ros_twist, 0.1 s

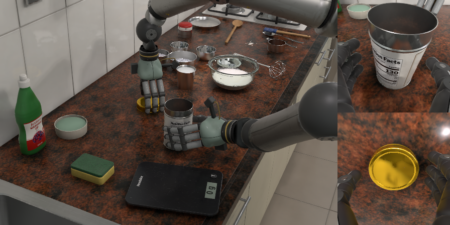R 496 -622 935, 0 0 -100, 0 100 0, 103, tips 0 -62 145, 23 59 147, 0 59 146, -23 59 147. L 473 -372 973, 51 -80 -31, -84 -54 -1, 103, tips 0 62 145, 23 -59 147, 0 -59 147, -23 -59 147. Camera 878 650 1657, -29 -82 -50, -95 32 2

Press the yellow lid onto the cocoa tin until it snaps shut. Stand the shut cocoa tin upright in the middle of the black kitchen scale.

right_twist: {linear: {x: -0.009, y: 0.000, z: -0.009}, angular: {x: 0.00, y: 0.00, z: 0.00}}
right_gripper: {position: 0.088}
right_thumb: {thumb_x: 0.000, thumb_y: 0.014, thumb_z: 0.000}
right_index: {index_x: 0.000, index_y: -0.038, index_z: -0.001}
right_middle: {middle_x: 0.000, middle_y: -0.036, middle_z: -0.001}
right_ring: {ring_x: 0.000, ring_y: -0.038, ring_z: -0.001}
left_twist: {linear: {x: 0.028, y: -0.050, z: -0.014}, angular: {x: 0.00, y: 0.00, z: 0.00}}
left_gripper: {position: 0.088}
left_thumb: {thumb_x: 0.000, thumb_y: -0.016, thumb_z: 0.001}
left_index: {index_x: 0.000, index_y: 0.033, index_z: -0.001}
left_middle: {middle_x: 0.000, middle_y: 0.033, middle_z: -0.001}
left_ring: {ring_x: 0.000, ring_y: 0.033, ring_z: -0.001}
